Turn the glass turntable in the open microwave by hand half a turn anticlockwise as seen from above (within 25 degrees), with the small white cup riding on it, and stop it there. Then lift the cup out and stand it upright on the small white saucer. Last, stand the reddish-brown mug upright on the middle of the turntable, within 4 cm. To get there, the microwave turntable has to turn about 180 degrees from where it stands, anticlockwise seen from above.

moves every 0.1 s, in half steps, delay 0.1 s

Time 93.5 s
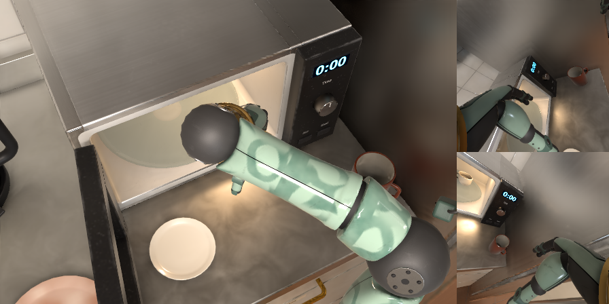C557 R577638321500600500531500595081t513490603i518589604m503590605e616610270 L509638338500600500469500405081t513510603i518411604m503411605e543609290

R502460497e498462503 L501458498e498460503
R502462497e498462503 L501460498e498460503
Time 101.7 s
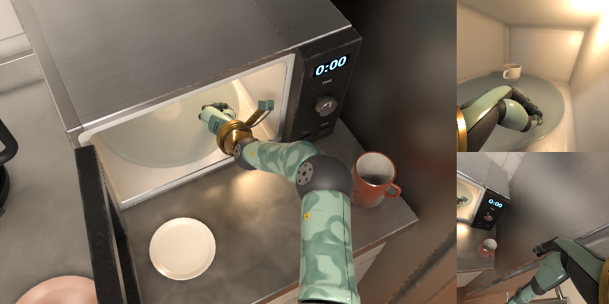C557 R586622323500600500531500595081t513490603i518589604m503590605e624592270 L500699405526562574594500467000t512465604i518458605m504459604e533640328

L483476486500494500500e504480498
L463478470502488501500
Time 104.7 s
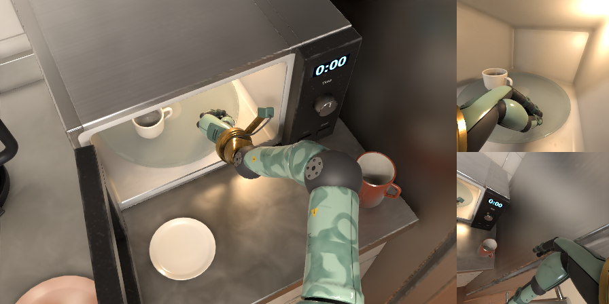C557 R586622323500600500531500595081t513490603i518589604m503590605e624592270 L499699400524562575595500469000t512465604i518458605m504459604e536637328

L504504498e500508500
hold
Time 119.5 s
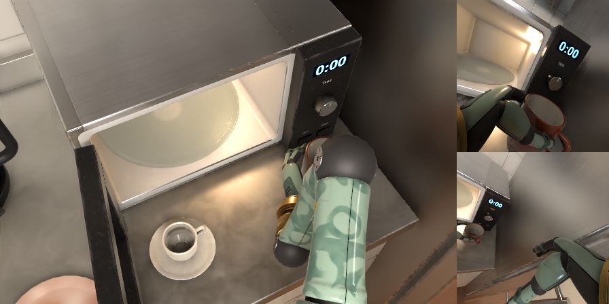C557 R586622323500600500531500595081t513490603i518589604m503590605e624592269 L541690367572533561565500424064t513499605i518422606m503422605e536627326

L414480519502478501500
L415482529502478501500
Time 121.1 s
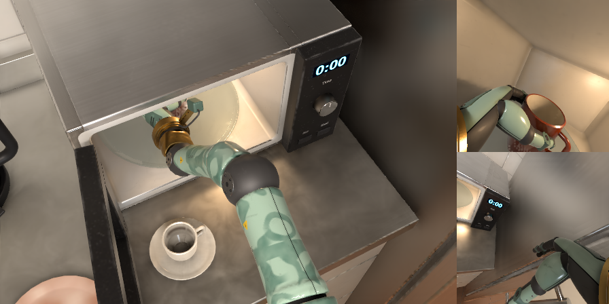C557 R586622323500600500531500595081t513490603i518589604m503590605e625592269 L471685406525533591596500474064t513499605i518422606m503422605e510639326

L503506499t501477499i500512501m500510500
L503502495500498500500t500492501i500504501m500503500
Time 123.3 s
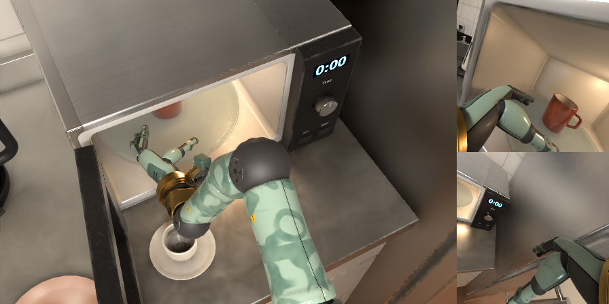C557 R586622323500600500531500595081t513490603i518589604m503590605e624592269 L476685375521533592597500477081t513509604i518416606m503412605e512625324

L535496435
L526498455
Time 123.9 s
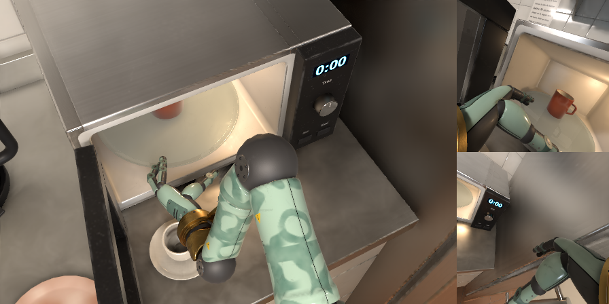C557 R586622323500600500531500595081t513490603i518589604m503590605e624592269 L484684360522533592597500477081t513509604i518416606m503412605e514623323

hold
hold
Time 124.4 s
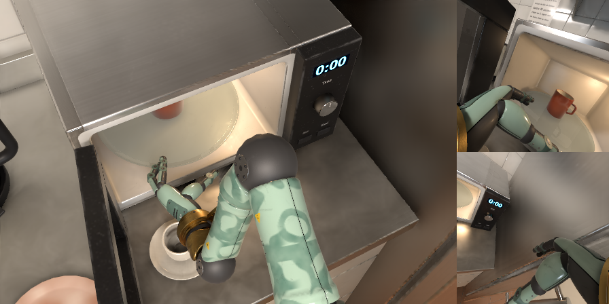C557 R586622323500600500531500595081t513490603i518589604m503590605e624592269 L484684360522533592597500477081t513509604i518416606m503412605e514623323

hold
hold
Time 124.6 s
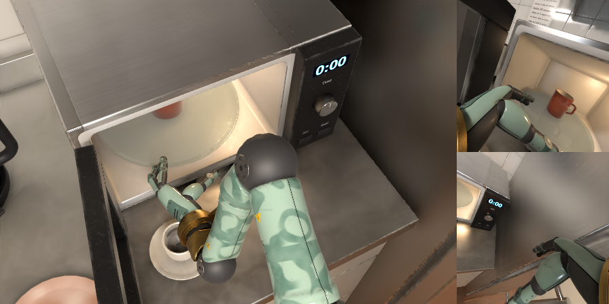C557 R586622323500600500531500595081t513490603i518589604m503590605e624592269 L484684360522533592597500477081t513509604i518416606m503412605e514623323

hold
hold
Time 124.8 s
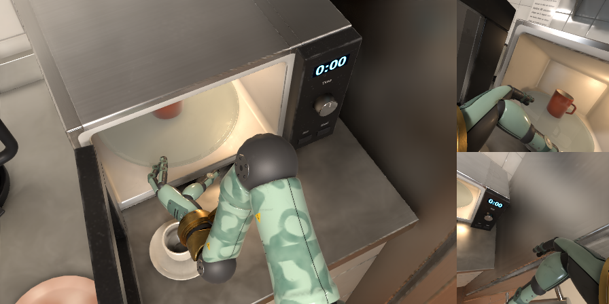C557 R586622323500600500531500595081t513490603i518589604m503590605e624592269 L484684360522533592597500477081t513509604i518416606m503412605e514623323

hold
hold
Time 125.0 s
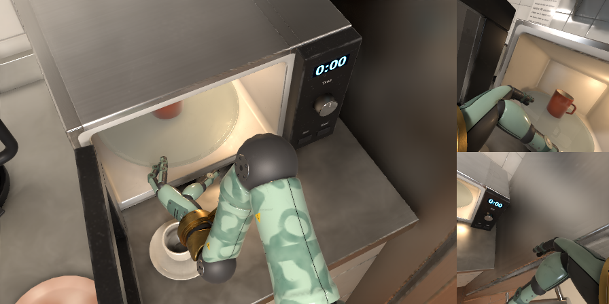C557 R586622323500600500531500595081t513490603i518589604m503590605e624592269 L484684360522533592597500477081t513509604i518416606m503412605e514623323

hold
hold
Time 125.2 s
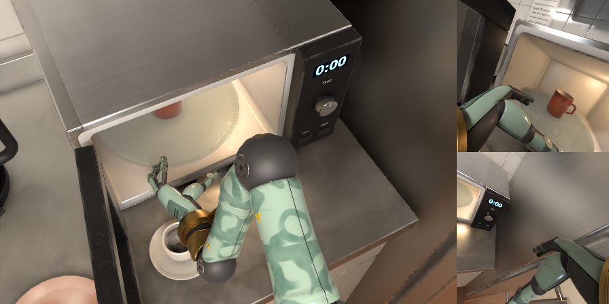C557 R586622323500600500531500595081t513490603i518589604m503590605e624592269 L484684360522533592597500477081t513509604i518416606m503412605e514623323

done
